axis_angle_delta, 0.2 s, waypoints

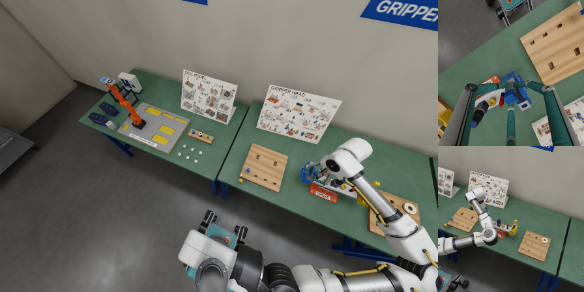R 534 -305 178, 3 -2 -100, 88 48 2, 13, tips 0 -13 199, 11 7 199, -11 7 200. Base. Camera 114 18 972, 43 20 -88, 41 -91 -1

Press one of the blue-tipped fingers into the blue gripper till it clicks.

position: 0.1 0.0 -0.2; gripper: 0.0; thumb: 0.0 0.6 -0.2; index: -0.7 -0.4 -0.3; middle: 0.9 -0.8 -0.4
base: 0.0 0.0 0.0
